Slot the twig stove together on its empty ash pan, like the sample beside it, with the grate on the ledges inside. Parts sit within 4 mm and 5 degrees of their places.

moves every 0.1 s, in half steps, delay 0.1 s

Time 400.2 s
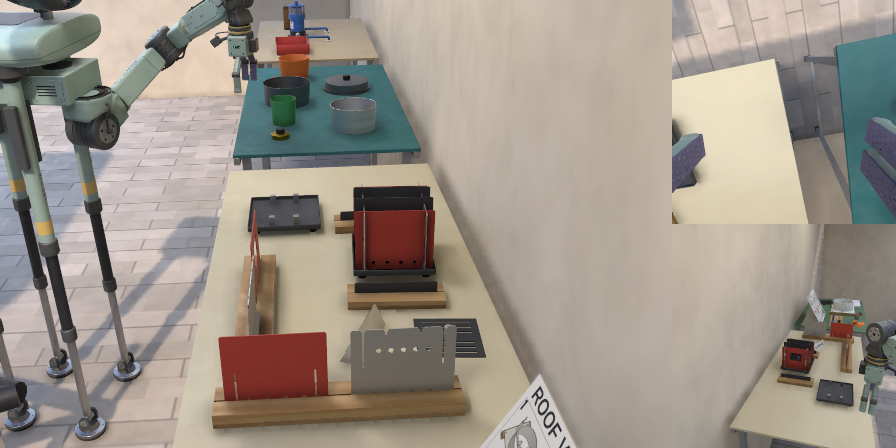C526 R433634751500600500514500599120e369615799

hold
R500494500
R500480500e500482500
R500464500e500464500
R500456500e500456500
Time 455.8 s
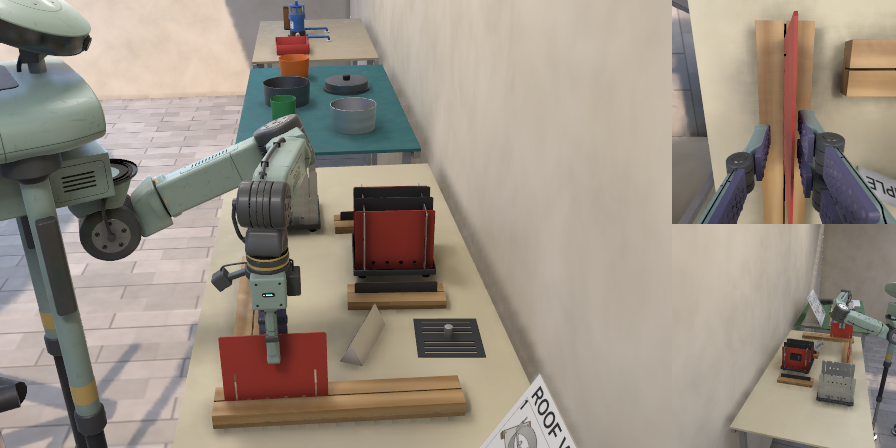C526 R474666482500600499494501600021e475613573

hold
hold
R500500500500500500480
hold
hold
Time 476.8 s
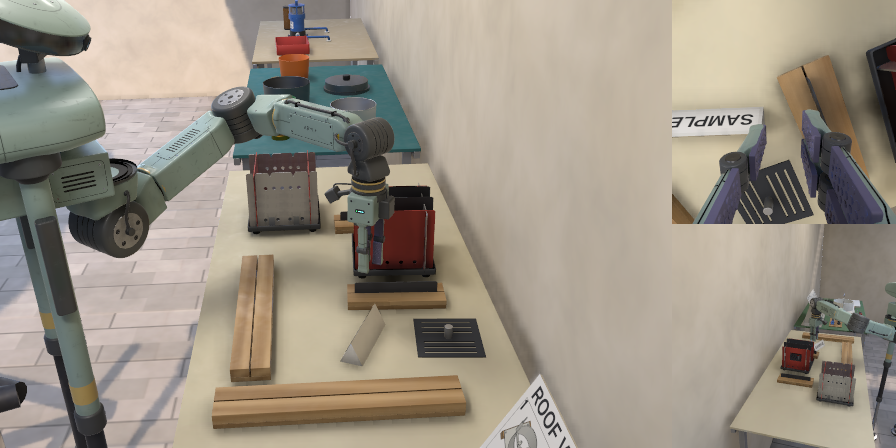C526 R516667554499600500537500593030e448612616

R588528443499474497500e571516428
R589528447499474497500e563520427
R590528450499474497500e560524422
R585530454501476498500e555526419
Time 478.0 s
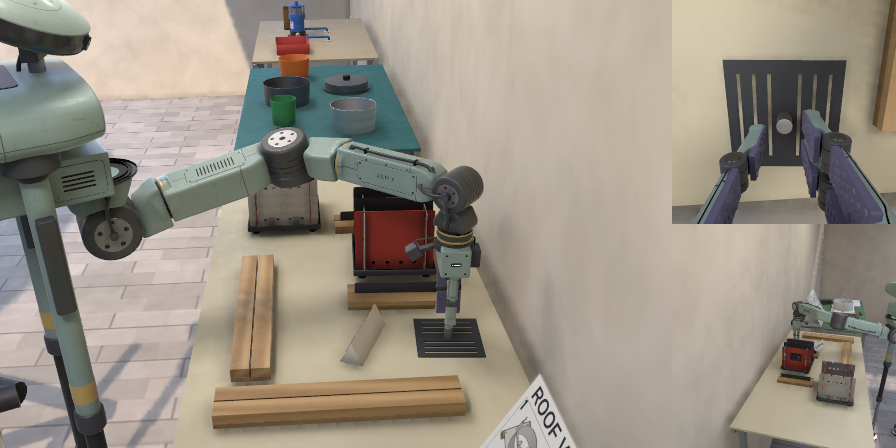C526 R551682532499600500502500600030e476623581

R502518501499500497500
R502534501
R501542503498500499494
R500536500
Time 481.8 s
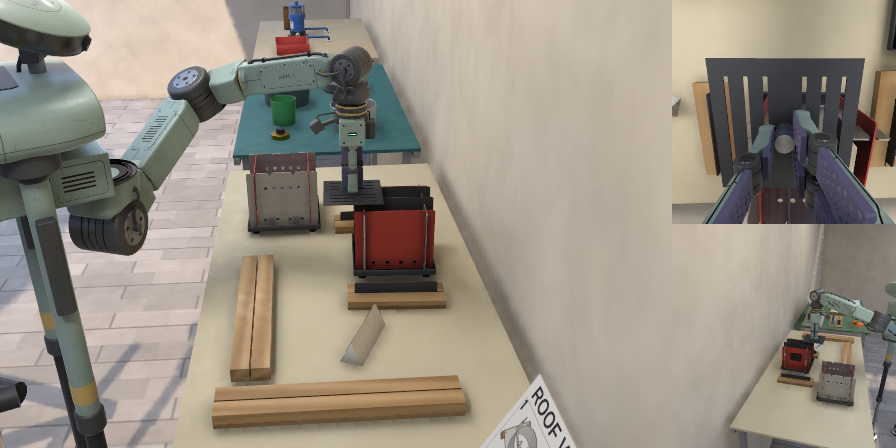C526 R506645602500600499498501600015e424604627

R440502592502498501500e430510526
R440502592e431512522
R438502591500498500500e433514519
R438502593e434514515
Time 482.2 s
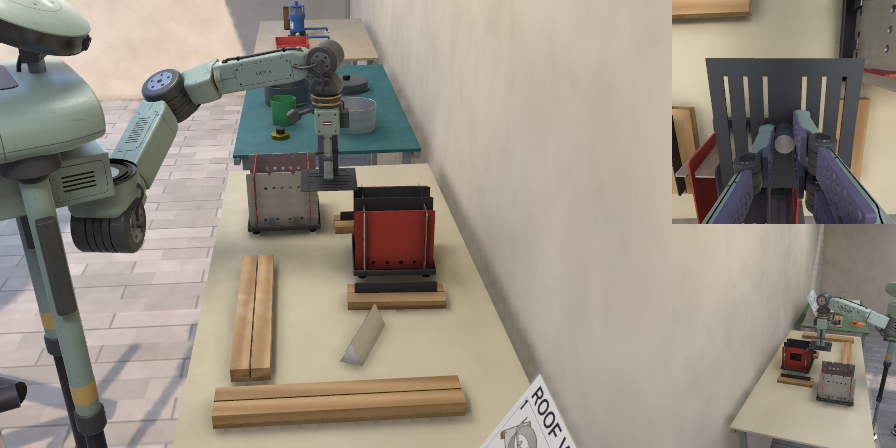C526 R493645622500600500497500600015e408607634

R441502590e442514512
R440504592502498501500e444512508
R439504589e449512506
R439504589499498502500e455514504
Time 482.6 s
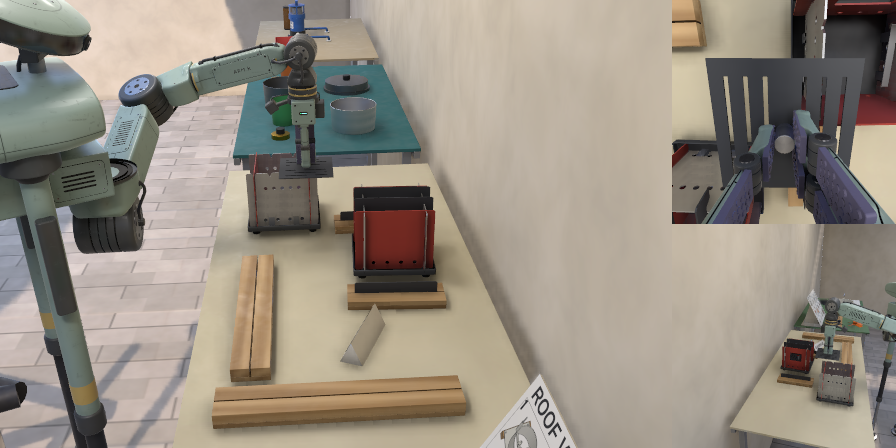C526 R480646642501600500496500600015e394610636

R442506588500498500500e459516504
R445508585502498501500e464512502
R460508561e476508500
R475508537e485506500
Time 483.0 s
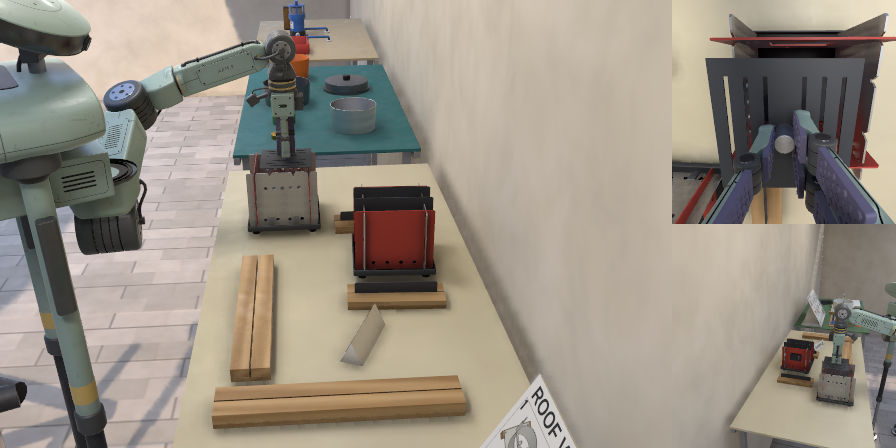C526 R467648661500600500495500600015e385613637

R488504519
hold
R501498498
hold
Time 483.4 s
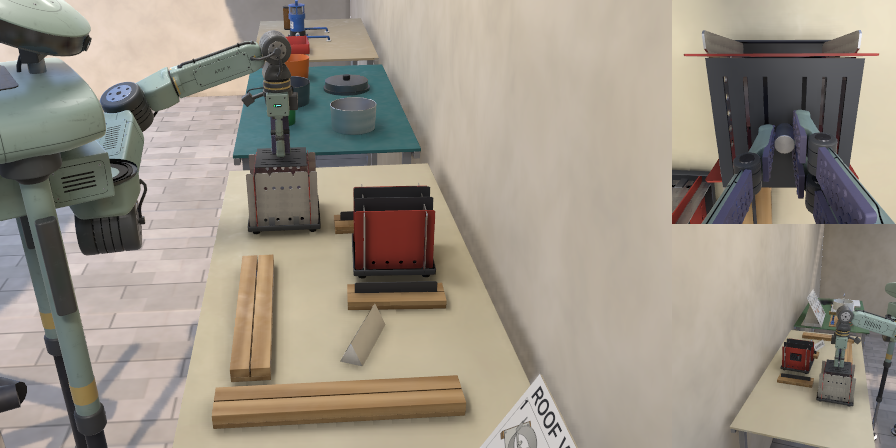C526 R465649665500600500495500600015e383614638

hold
hold
R501506498498498499500
R502512496496498498500
R501518498
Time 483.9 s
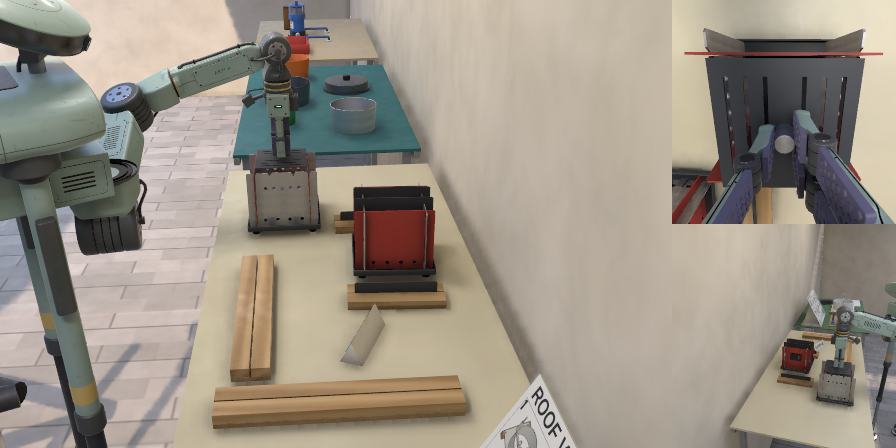C526 R465650664500600499494501600015e383615638

R500520500
R498528499
R498540499
R500550500e489520504
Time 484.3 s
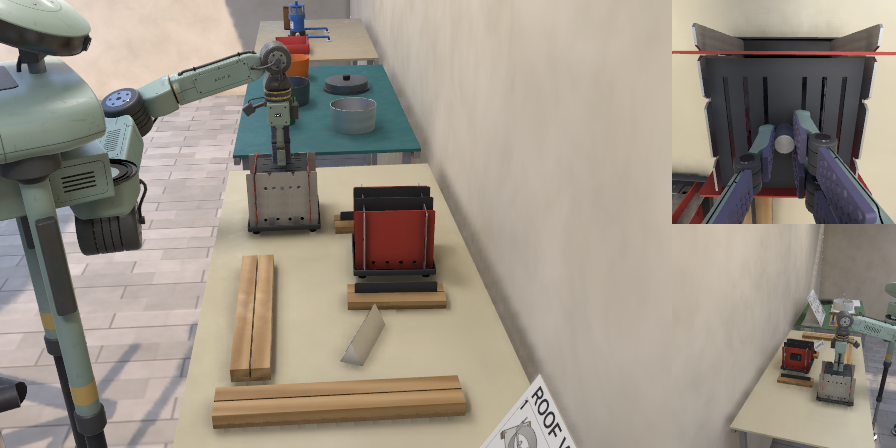C526 R465656664501600499494501600015e382618639

R500556500e489522504
R500560500e487530505
R500558500e493528506
R500554500e496524505
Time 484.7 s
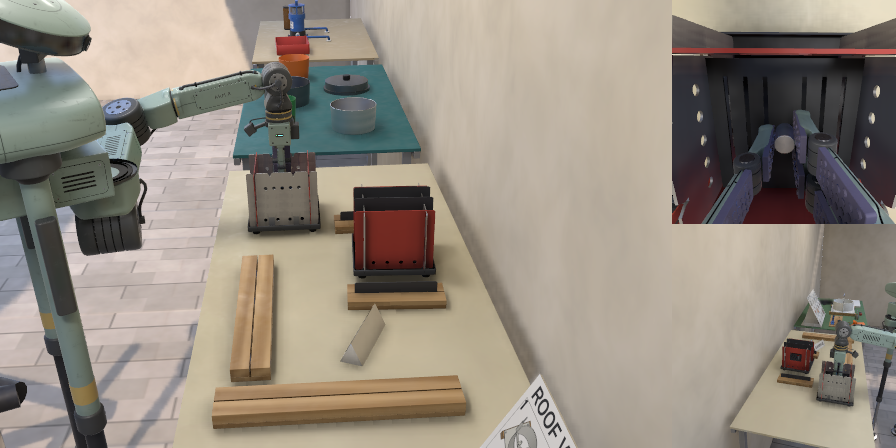C526 R465669664501600499494501600015e380624640

R500548500
R500532500
R500516500
R500506500
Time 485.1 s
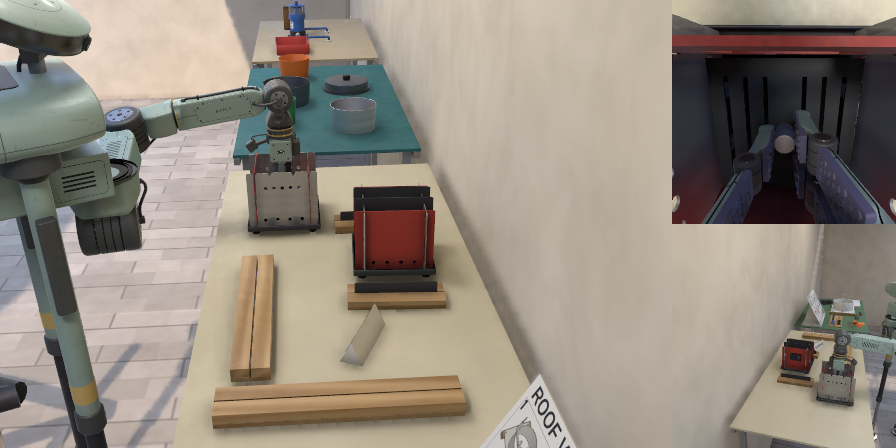C526 R465678664501600499494501600015e379629641

hold
hold
R500500500500500500510
hold
hold
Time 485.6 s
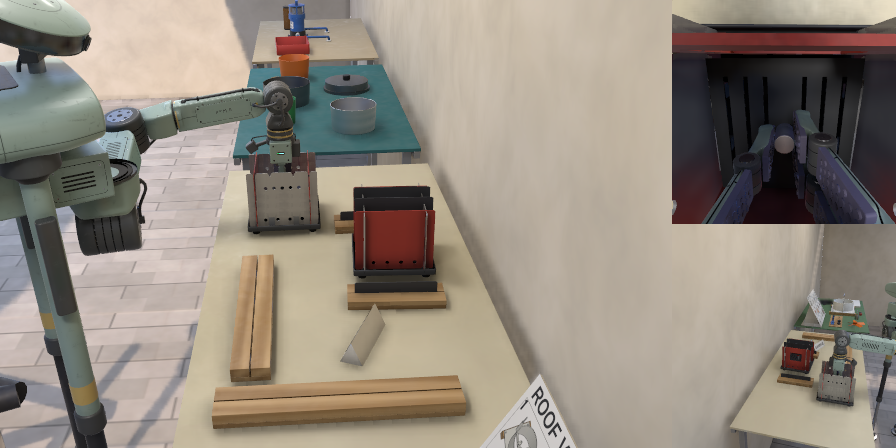C526 R465679664501600499494501600016e378629641

hold
hold
hold
R498486499502500501505
R498466499
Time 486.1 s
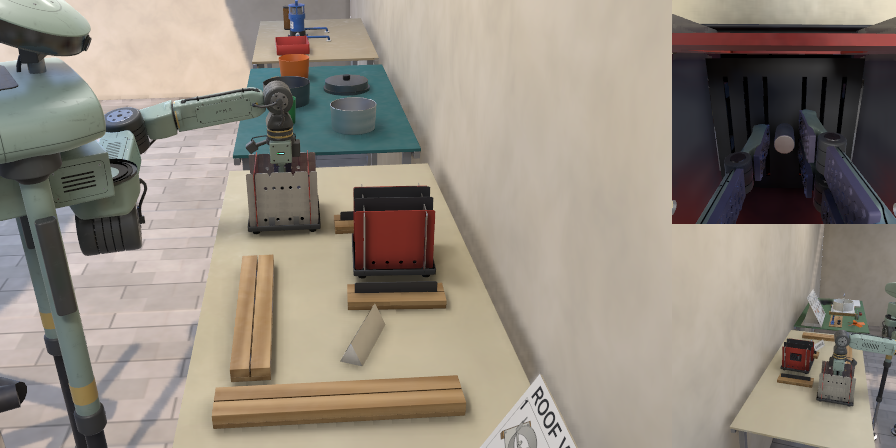C526 R465679664501600499494501600025e378629641

R500438500
R502418501e512454492
R509404500e522444490
R519404495e537446490
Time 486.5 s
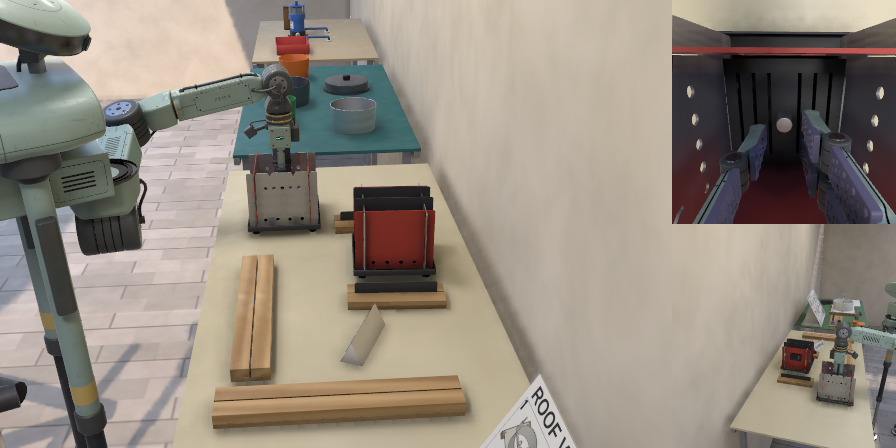C526 R465666664500600500494500600030e380623640

R546418490
R572440486
R589472480
R594502480502500501500
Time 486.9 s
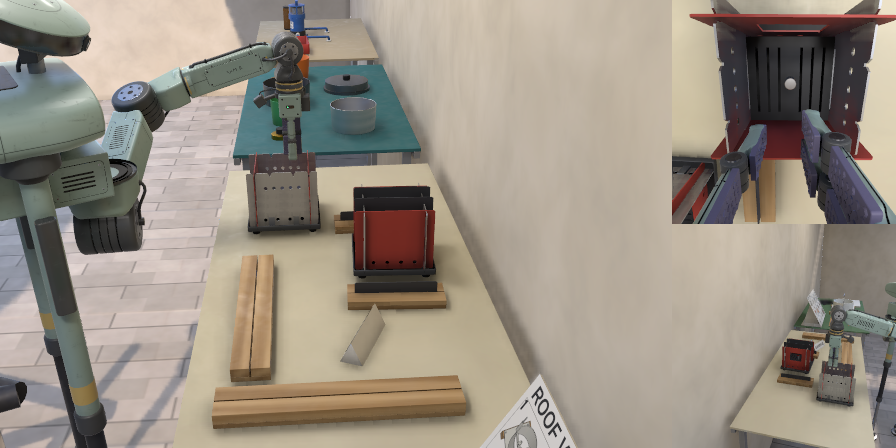C526 R475648662501600499494501600030e392614638

R596522481e586504492
R596532481e585508489
R593540482e582516488
R590546483e579522484
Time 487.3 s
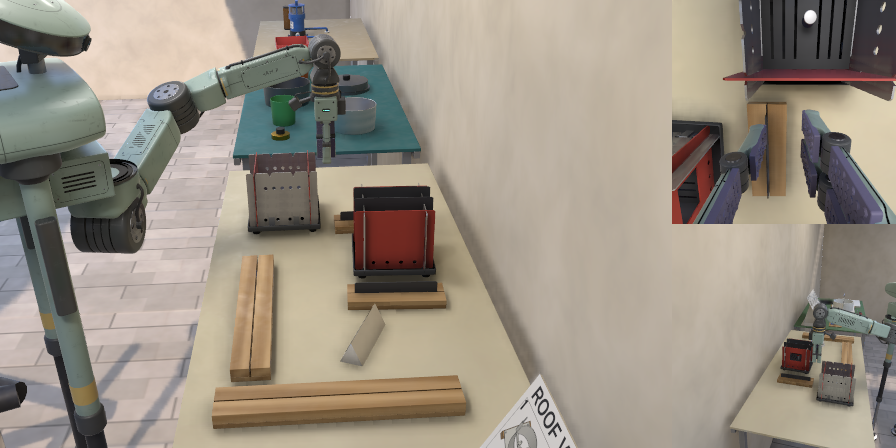C526 R496651657499600500494500600030e412614636

R586556483e575528483
R579562484e569532482
R565572487e556538487
R551578489e541538492
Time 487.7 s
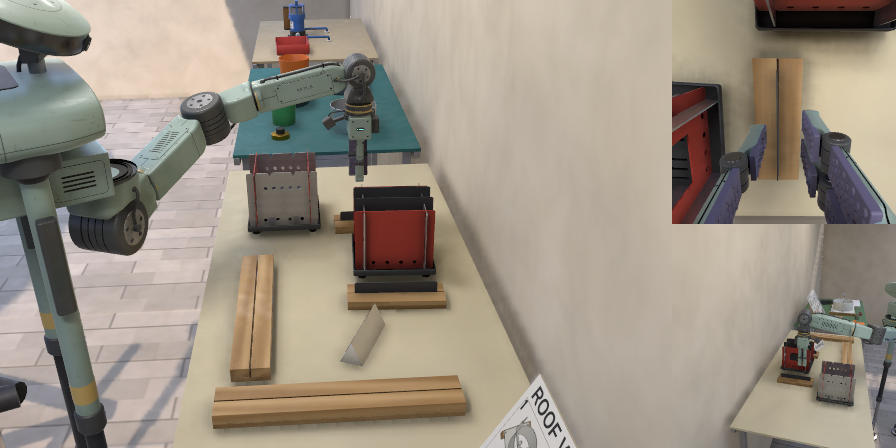C526 R512661654500600500494500600030e429620632

R528564495
R512542499
R502520501
R500508500
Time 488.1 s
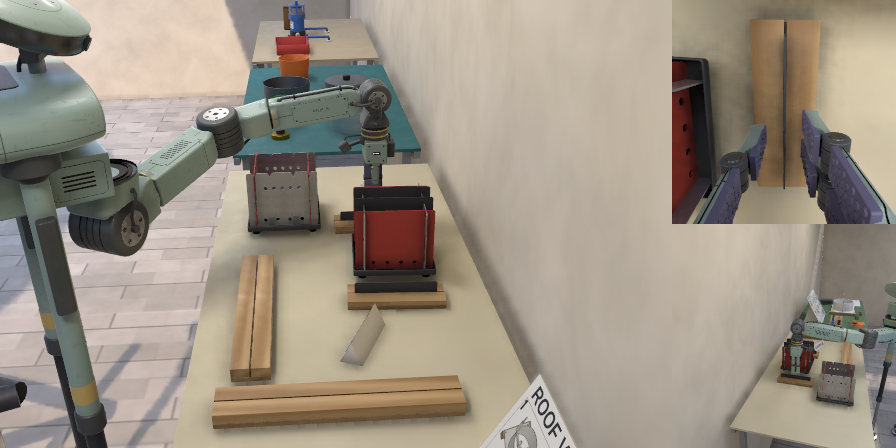C526 R522676652500600500494500600030e435627631

R500502500
hold
R500500500
R500508500
R500520500
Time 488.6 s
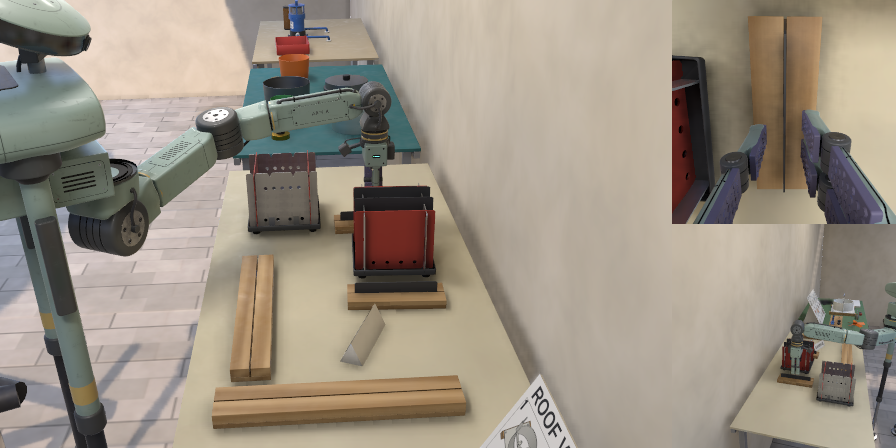C526 R522677652500600500494500600030e434627631

R502534501
R501544503500500500484
R500538500
R500526500
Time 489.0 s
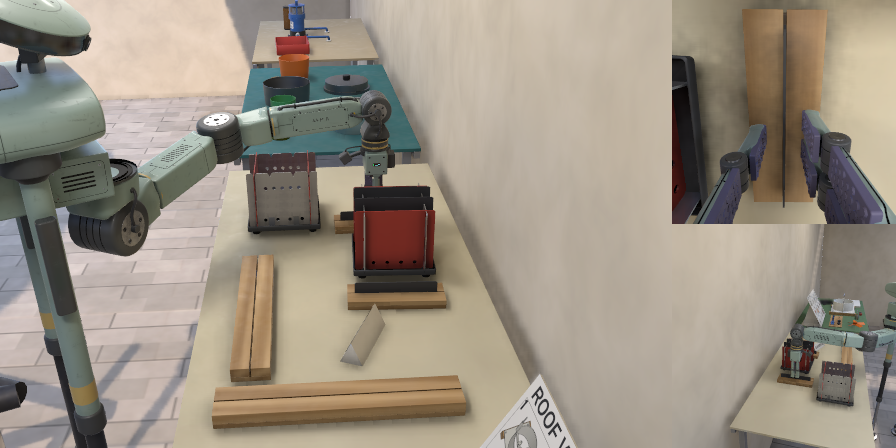C526 R522683652500600500494500600029e434631632

R500512500
hold
hold
R500498500500500500486
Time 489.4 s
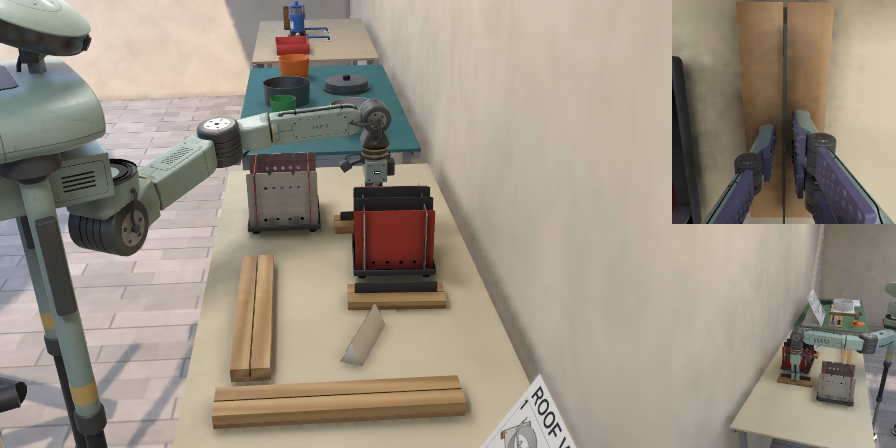C526 R522687652500600500494500600014e434633632

hold
hold
hold
hold
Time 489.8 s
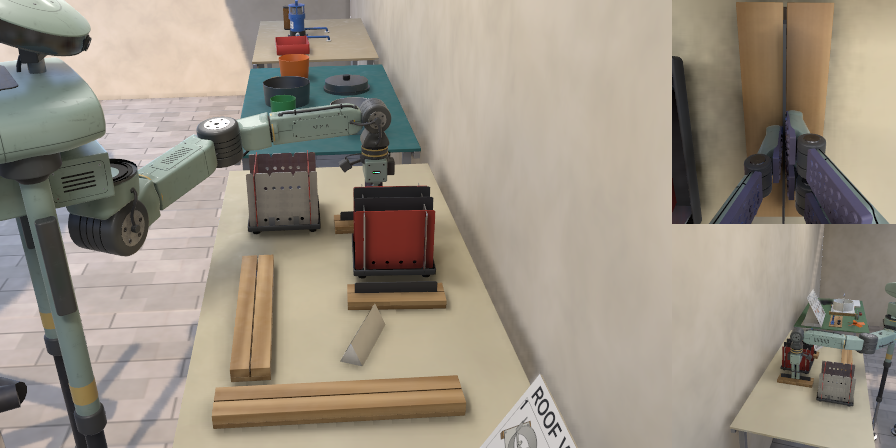C526 R522687652500600500494500600002e434633632

hold
hold
hold
R500484500
R497464501500502500500e502476496
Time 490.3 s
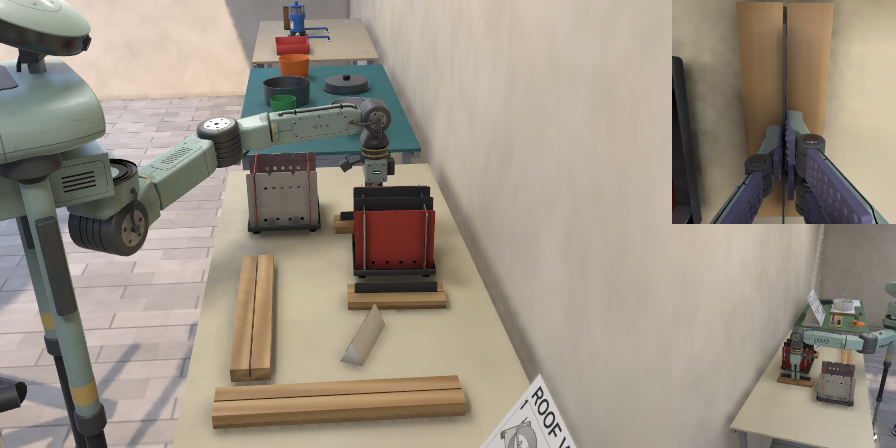C526 R522687652500600500494500600002e434633632

R493432501500504500500e501460494
R488408501500508500500e497454492
R481398503500514500500e492452492
R472398505500520500500e485450494
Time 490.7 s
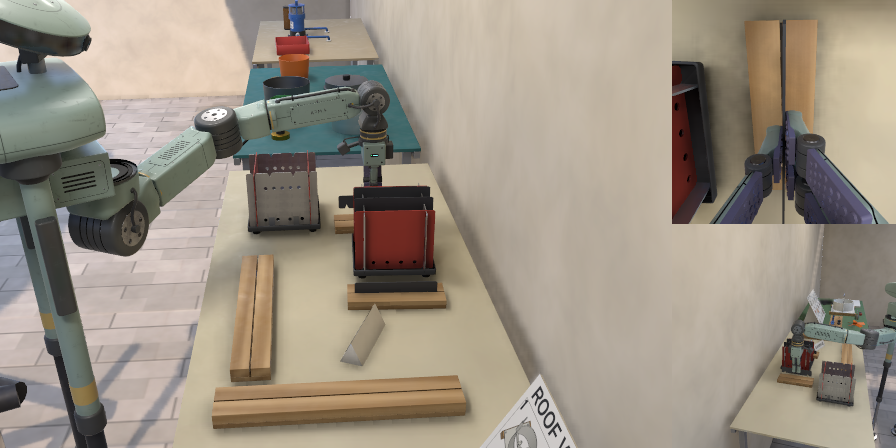C526 R521674652500600500497500600002e434626631

R459412508500528500500e471458501
R452424510500534500500e467462505
R448440508499536502500
R448456508499536502500
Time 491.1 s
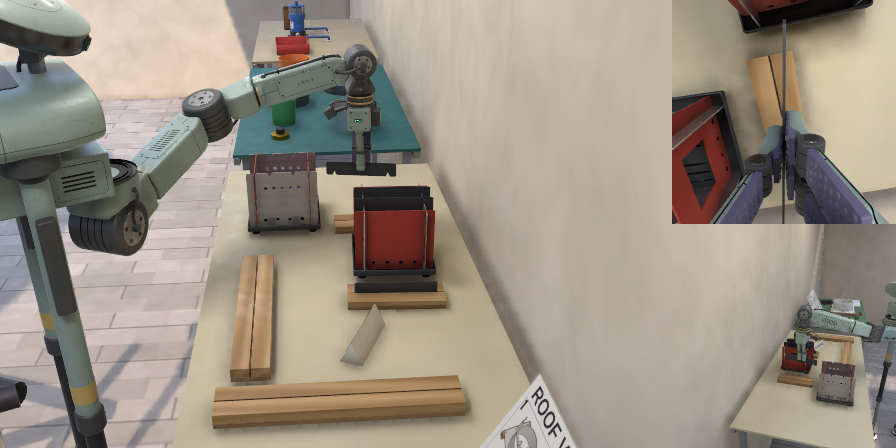C526 R512654654501600501518499598002e428616631

R449470511499536502500
R448478510499536502500
R448486510500536500500
R448492510500536500500
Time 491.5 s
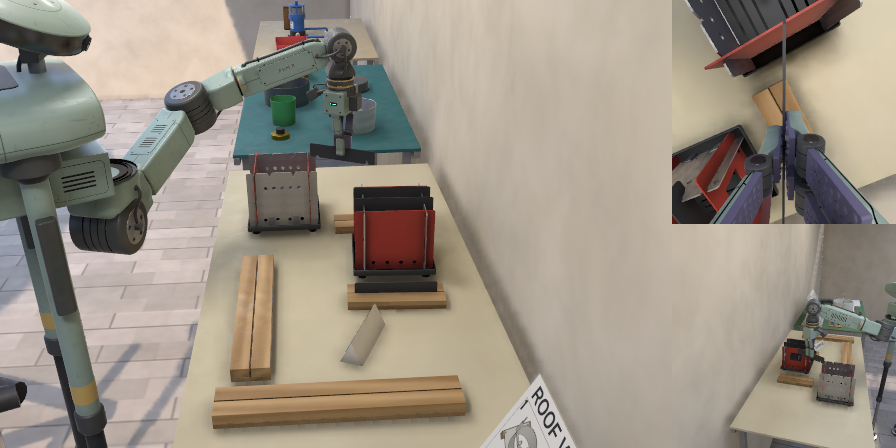C526 R501646656500600500544500590002e418613634

R448496510499536502500e449500511
R448498508497536501500e452500510
R448500508498538499500e452502510
R449502511500536500500
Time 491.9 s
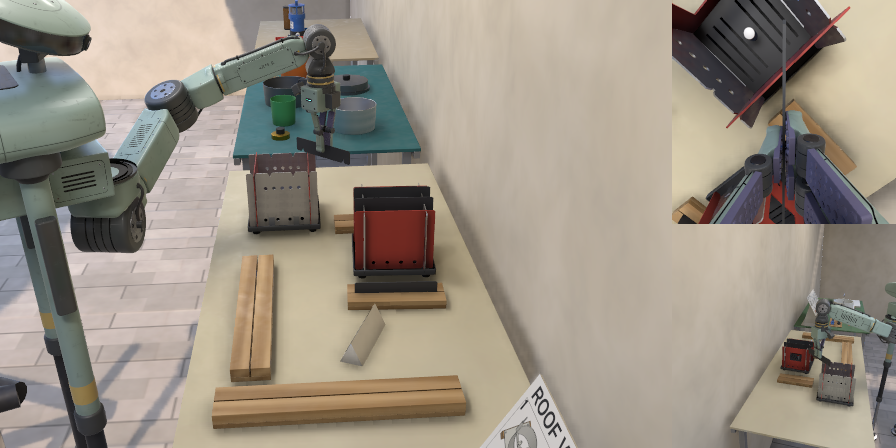C526 R489645658500600500567500574002e407613637

R448502510500536500500
R448502510500536500500e449496502
R448502510499538502500e448482495
R448500508499536502500e451492496
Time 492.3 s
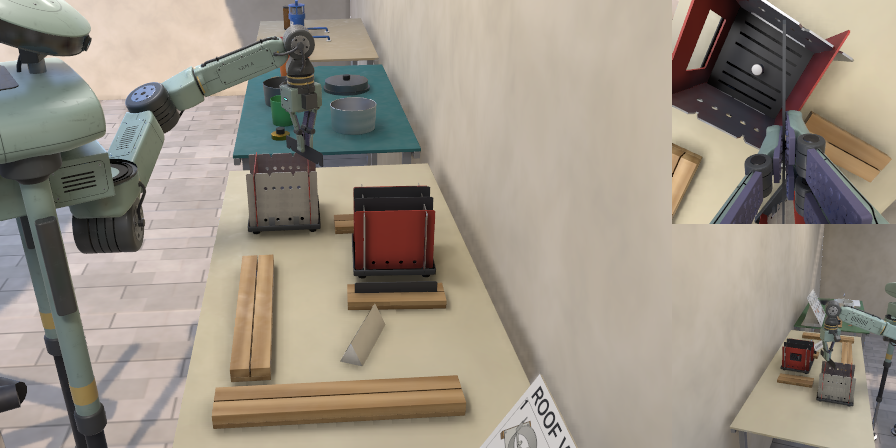C526 R478645660501600500585499552002e395614638

R448502510500536500500e452506501
R448504510500536500500e454512501
R448504508500536500500e456512500
R453506508499534502500e457502494
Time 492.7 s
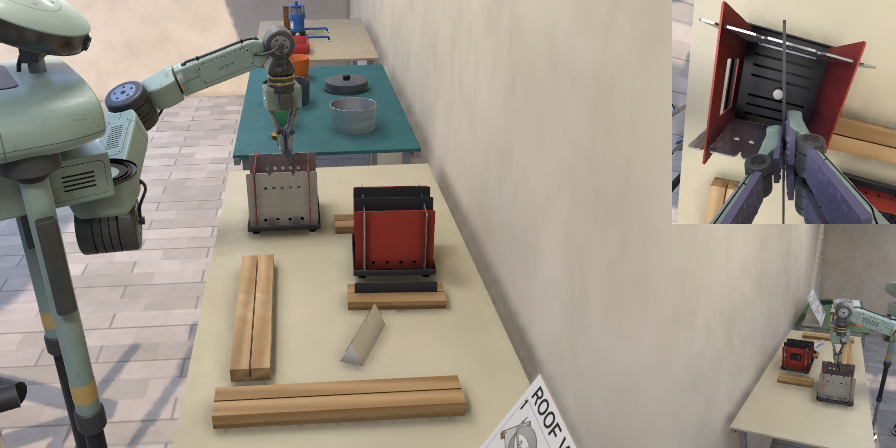C526 R466646662501600500596499526002e384614638

R464506506499524502500e467488490
R479504504500516500500e477488492
R488502501500508500500e487492494
hold
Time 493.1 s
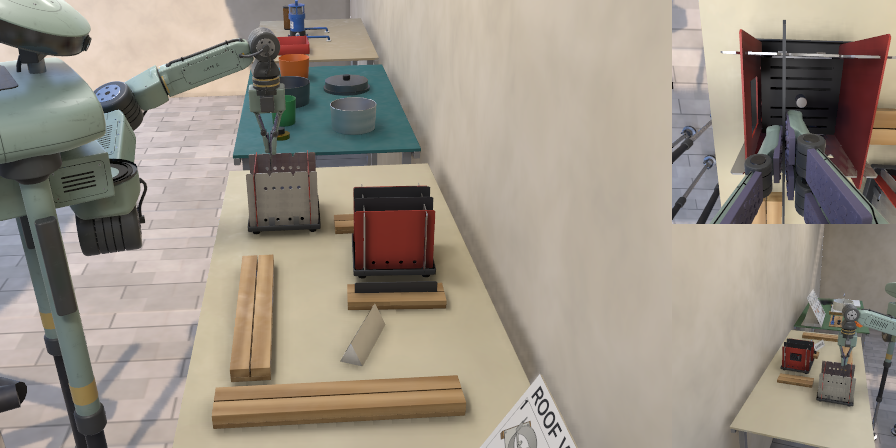C526 R458647664500600500600500507002e377614636

R500500500
hold
R500500500
R502506501
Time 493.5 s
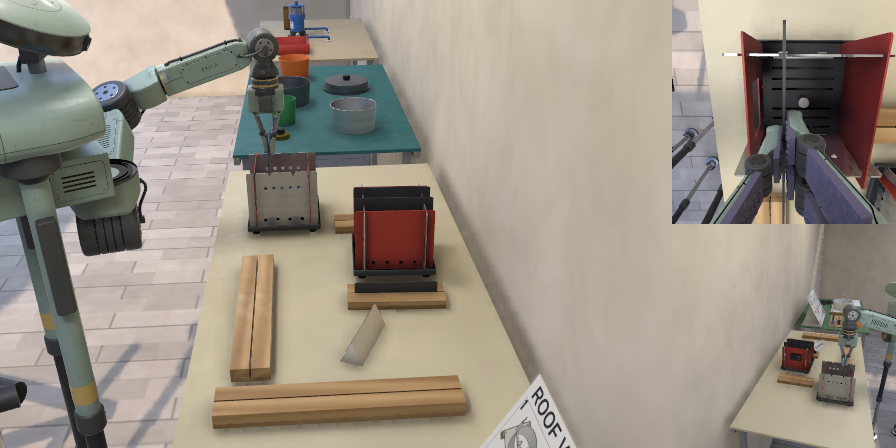C526 R458647664500600500600500506002e376613636

R502514501
R502518501
R500518500
R500520500
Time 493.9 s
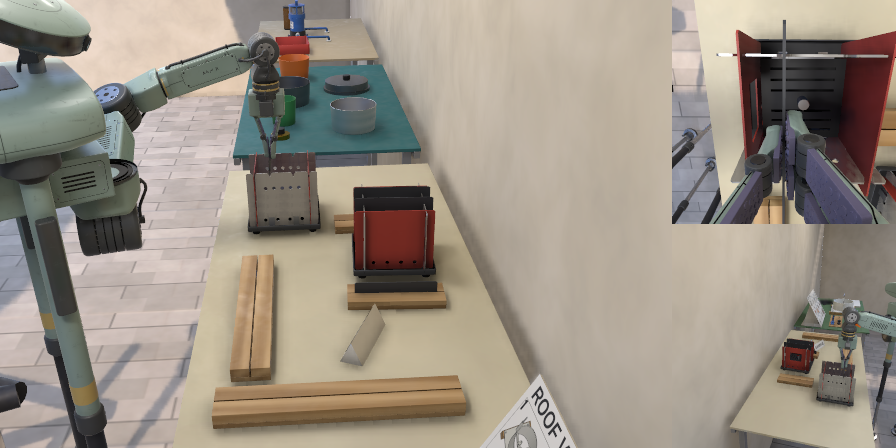C526 R458650664500600500600500506002e376615637

R500522500
R500520500
R500514500
R500506500
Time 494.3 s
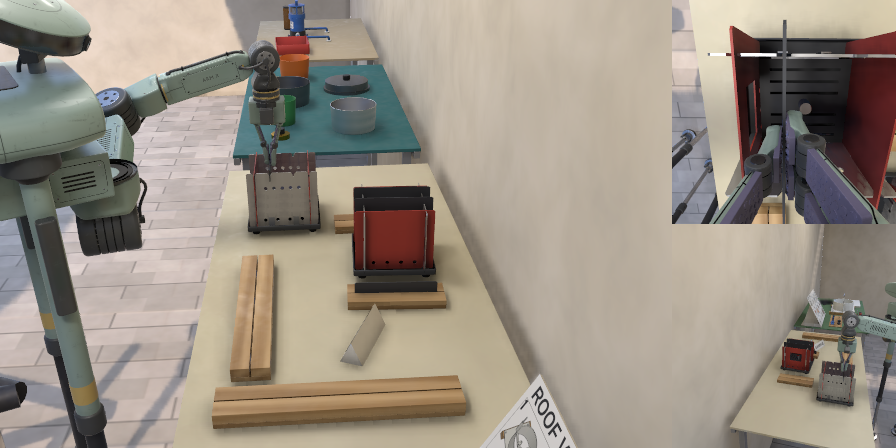C526 R458655664500600500600500506002e375617637

hold
hold
R500500500500500500510
R500500500500500500508
hold
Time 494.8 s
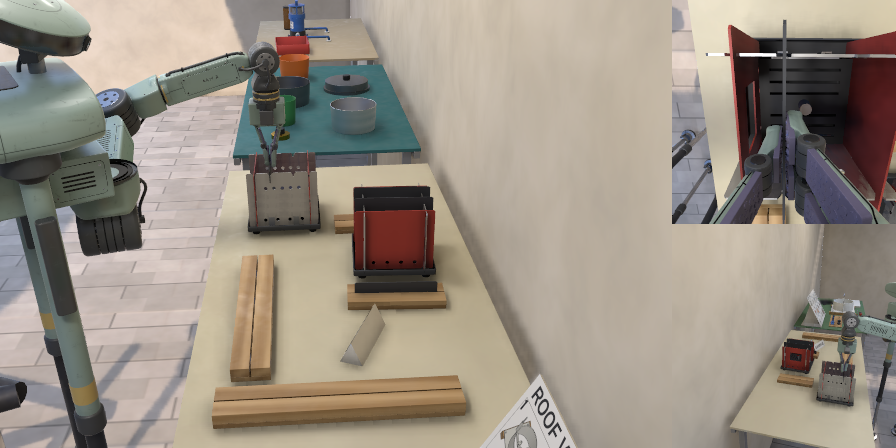C526 R458655664500600500600500506004e375618637

hold
hold
hold
R500484500500500500516
R501464498e505476493
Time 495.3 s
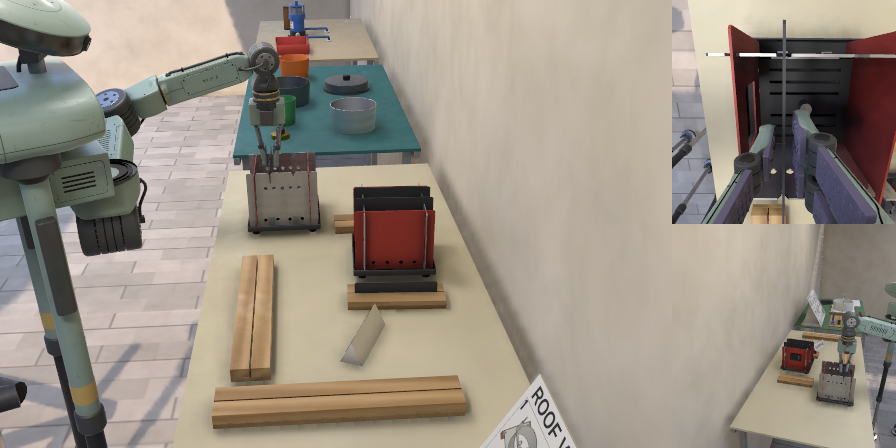C526 R458655664500600500600500506014e375618637

R502436495500498500500e511462490
R507422484500494500500e518458488
R522438455500482500500e519460486
R536466424500470500500e518466488
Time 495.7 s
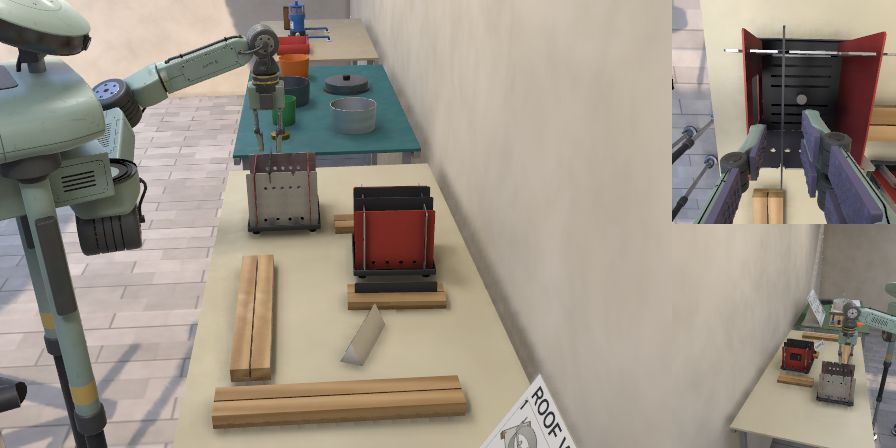C526 R459643662500600500600500508030e377611636

R542484409500466500500e520470489
R545492408500464500500e524472491
R546498409500464500500e529470489
R546500409498464499500
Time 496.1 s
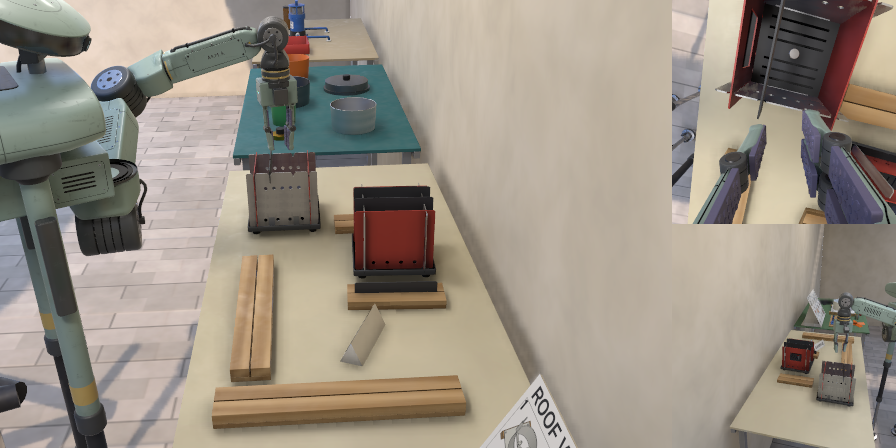C526 R467638644500600501594500533030e382604633

R547500407498464499500e546494500
R549500408498464499500e553500504
R553504410498462499500e563508506
R552504411500462500500e565504500
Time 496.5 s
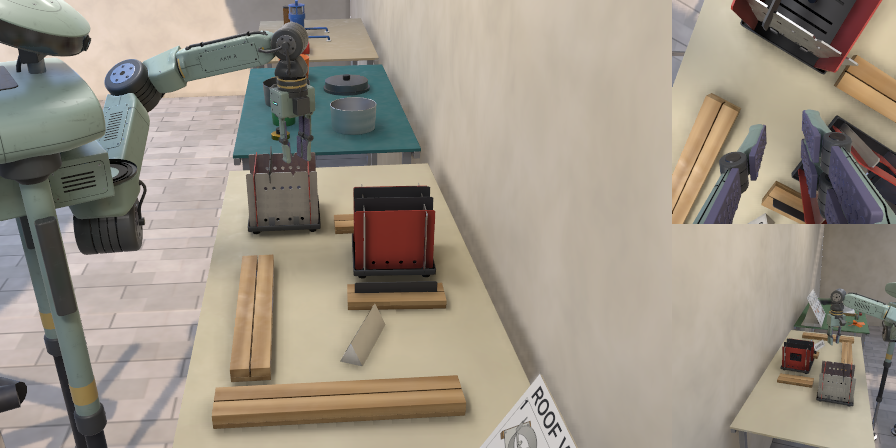C526 R478638623500600501582500557030e391601632

R555504410498462499500e573508497
R553506414498464499500e573504493
R557510416498464499500e580510491
R559512415500464500500e580502483
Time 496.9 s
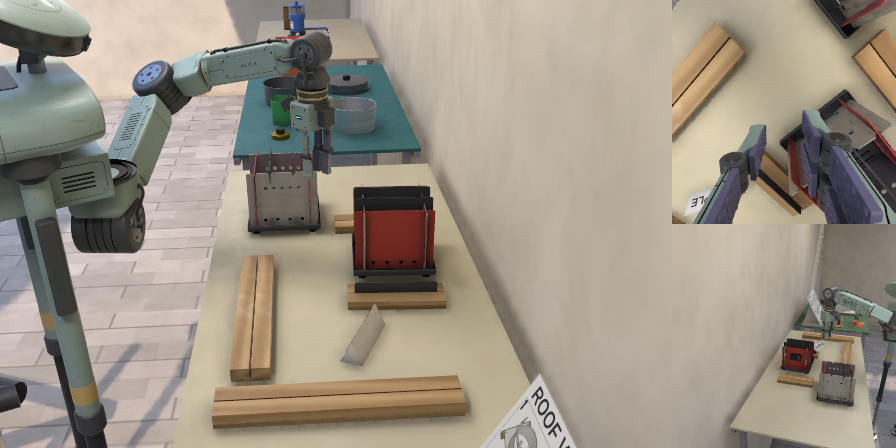C526 R489639604500600500563500577030e407602631

R560516417500464500500e582506477
R564520419498462499500e586514474
R568528425499464497500
R569536432501466498500
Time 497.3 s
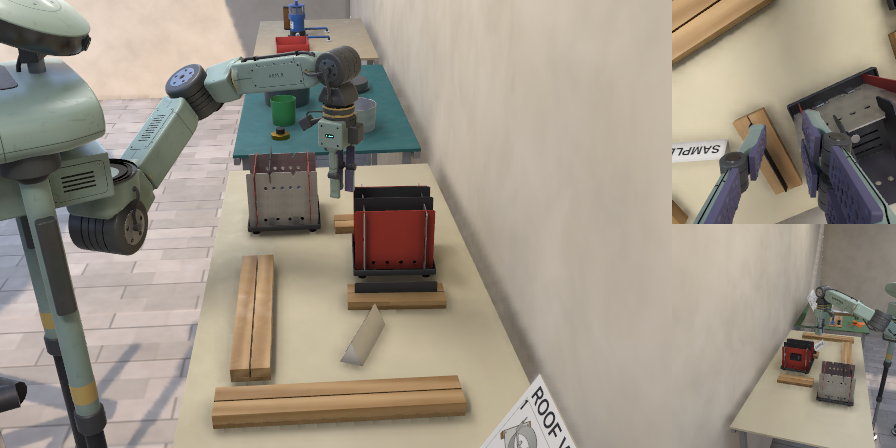C526 R503642585499600500539500592030e426603626

R569544438501466498500e579530469
R568556445498468499500
R564570458498472499500
R557580470501476498500
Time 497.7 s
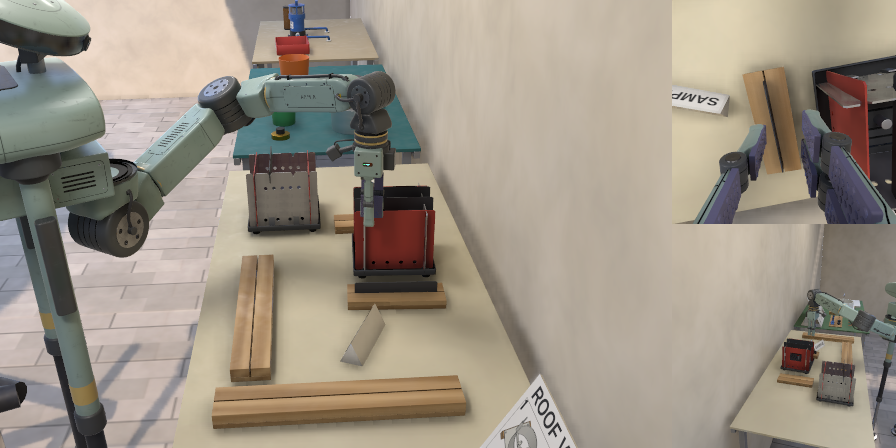C526 R518652571499600500515500599030e443608618

R544590480501482498500
R530590491499488497500e523538497
R516570498e510526502
R506546501
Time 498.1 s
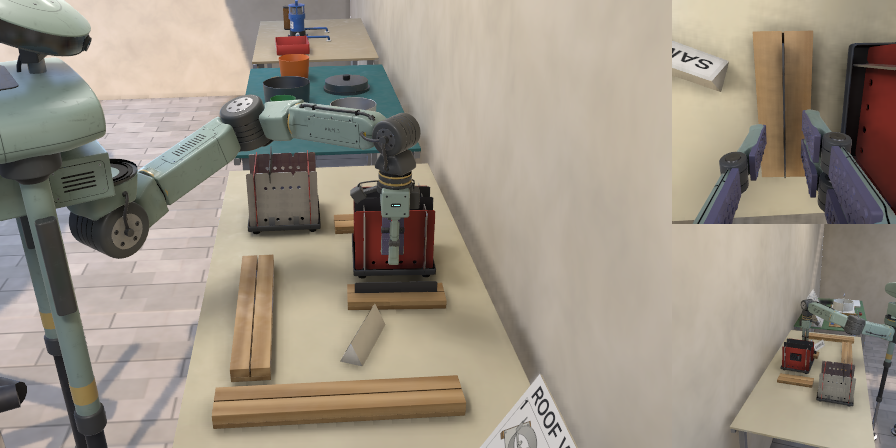C526 R528671566499600500501500600030e452617615

R502522501
hold
hold
hold
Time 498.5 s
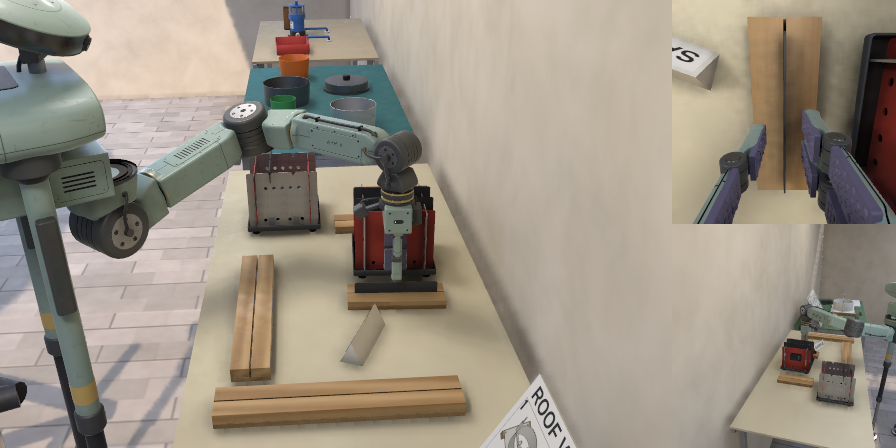C526 R529677566500600500500500600030e453620615

R500508500
R500520500500498500500
R500534500
R502542501500500500484
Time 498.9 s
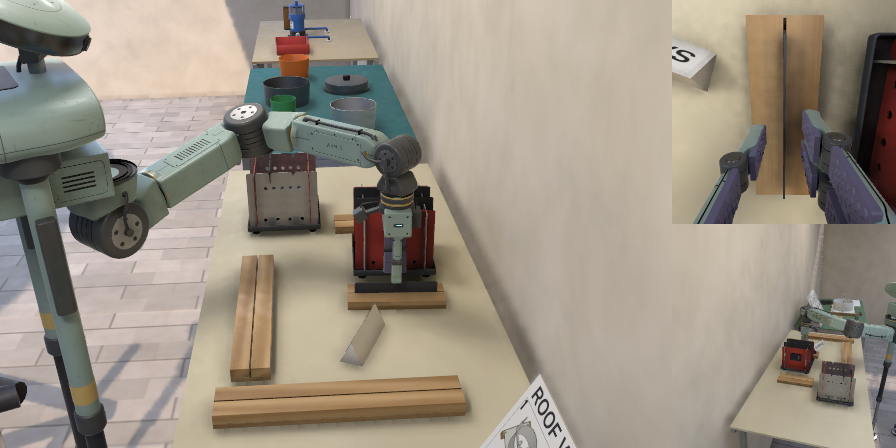C526 R529680566500600500499500600030e453621615

R502536501500500500500
R500524500
R500512500
hold
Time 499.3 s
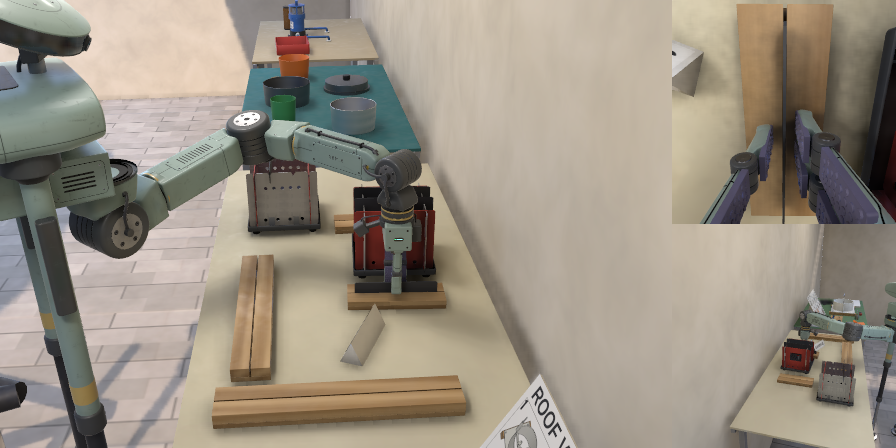C526 R529687566500600500499500600015e454625616

hold
R500500500500500500486
hold
hold
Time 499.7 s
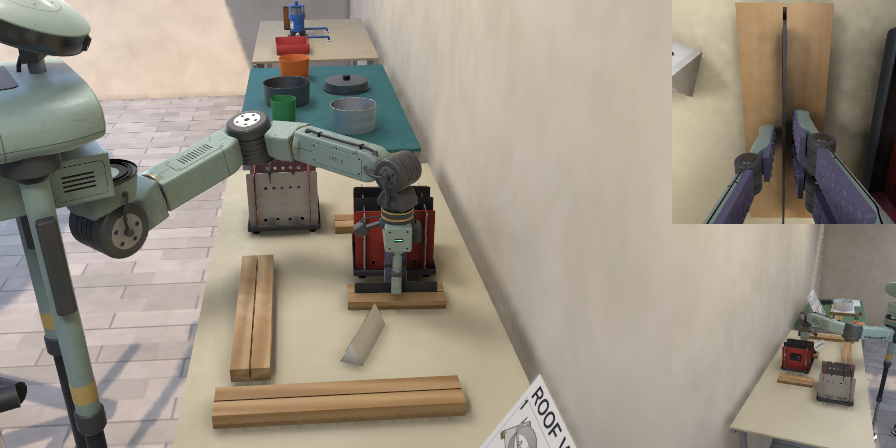C526 R529687566500600500499500600012e454625616

hold
hold
hold
R500484500e496484498
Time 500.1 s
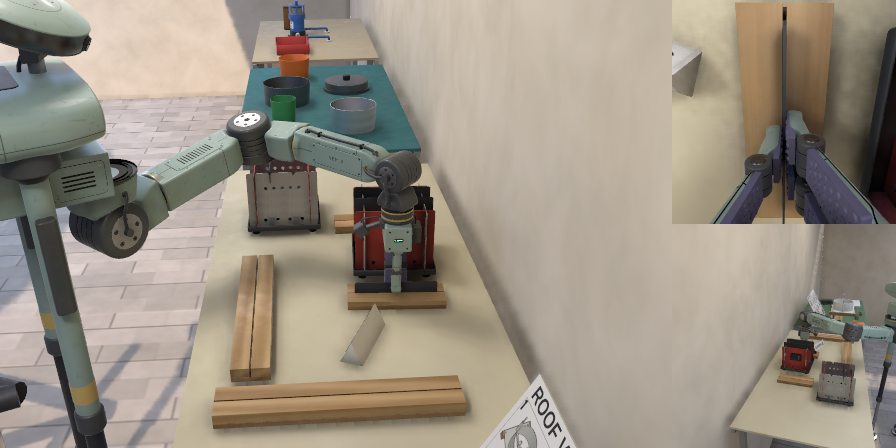C526 R529687566500600500499500600002e454625616

R497464501
R495434502
R492412503500502500500
R487402505500506500500e485452494
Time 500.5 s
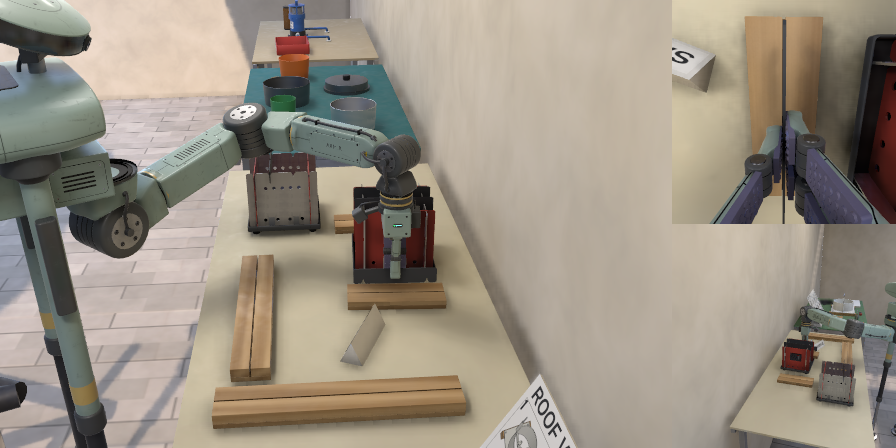C526 R528676566500600500500500600002e453621616

R478400510500510500500e477448497
R468404519500514500500e472456505
R458410527499518502500e464464513
R447424540501524503500e453472523
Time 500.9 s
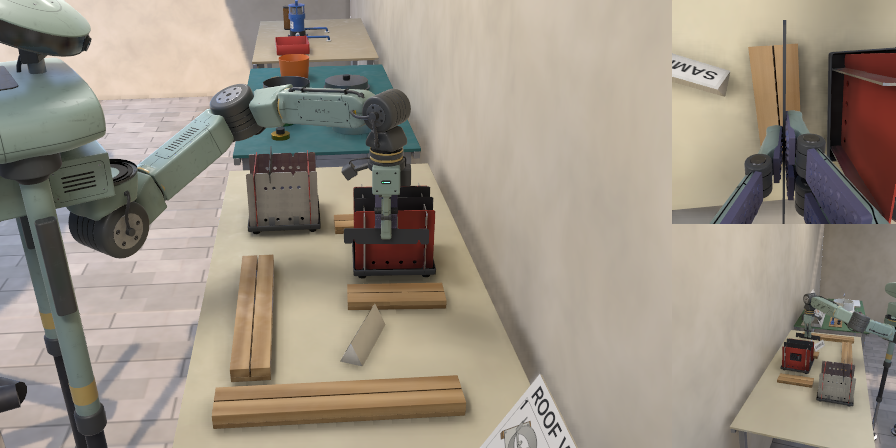C526 R522655569501600500508500600002e448611616

R440442552502530501500e444484532
R437462564500534500500e436498542
R439480574499536502500e435510544
R444494578501536503500e436518542
